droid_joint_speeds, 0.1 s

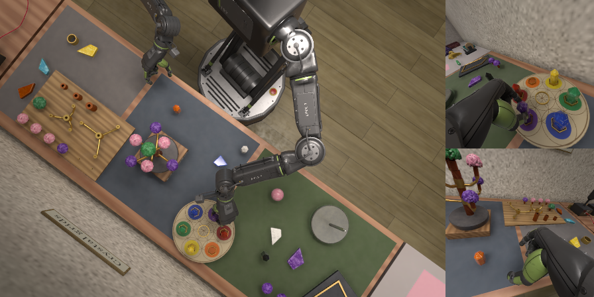R joints 35 41 -59 137 15 -89 98, 399 -84 127, 14 40 -90, 95 -32 0, 42, tips 15 7 125, 15 86 125, 7 43 74, -10 41 66, -21 39 60. L joints 69 58 -86 84 35 -68 122, 591 453 93, 37 -9 -93, -29 -96 -3, 10, tips 16 -30 124, 15 -65 125, 7 -45 62, -10 -43 56, -22 -42 51. Torso joints 452. Base. Camera 481 364 1452, -6 -6 -100, -74 67 0

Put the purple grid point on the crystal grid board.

[0.00, 0.00, 0.00, 0.00, 0.00, 0.00, 0.00, 0.56, 0.000, 0.000, 0.000, 0.000, 0.000, 0.000, 0.000, 0.000, 0.000, 0.000, 0.000, 0.000, 0.000, 0.000, 0.000, -0.02, 0.03, 0.00, 0.06, -0.02, 0.06, -0.03, 1.00, 0.000, 0.000, 0.000, 0.000, 0.000, 0.000, 0.000, 0.000, 0.000, 0.000, 0.000, 0.000, 0.000, 0.000, 0.000, 0.000, 0.000, 0.000, 0.00]
